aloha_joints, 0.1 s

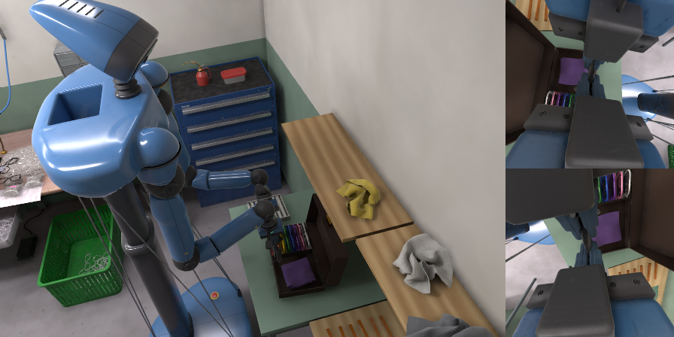R joints -13 -8 115 4 -97 -70, 404 -122 226, 15 11 -98, 98 -12 13, 7. L joints -23 -1 98 40 -79 -78, 409 -76 236, 2 -69 -72, -98 12 -14, 9. Torso joints 841. Base. Camera 201 -1064 1463, 12 75 -66, 97 -24 -9
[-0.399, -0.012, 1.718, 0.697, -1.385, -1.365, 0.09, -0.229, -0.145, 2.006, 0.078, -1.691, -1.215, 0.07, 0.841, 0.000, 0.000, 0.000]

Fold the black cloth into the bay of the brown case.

[-0.392, -0.015, 1.723, 0.695, -1.390, -1.367, 0.05, -0.197, -0.156, 2.012, 0.091, -1.683, -1.245, 0.05, 0.841, 0.000, 0.000, 0.000]
